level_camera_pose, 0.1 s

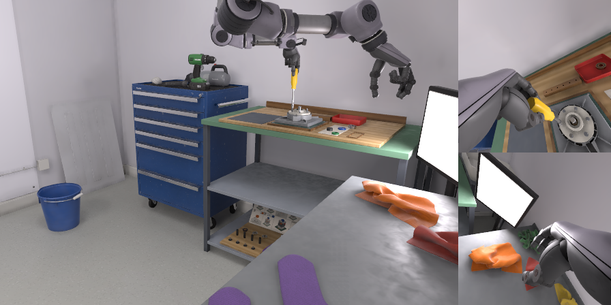R 444 123 1011, 0 100 0, 100 0 -2, 53, tips 15 13 124, 24 81 125, 5 81 126, -11 40 66, -27 38 59. L 330 133 1853, 5 100 0, -39 1 -92, 21, tips 15 -25 124, 22 -61 125, 5 -61 124, -12 -43 55, -28 -40 51. Base. Camera 1243, 0 29 96, 100 -1 0
R611531503500600500600500498053t500500500i500500500m500500500r500500500l500500500 L583533713505600500461501408021t500500500i500500500m500500500r500500500l500500500 B500500500

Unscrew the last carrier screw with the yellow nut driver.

Rt501499500 L582534713503600502514502401006t505462484i499520492m500519490
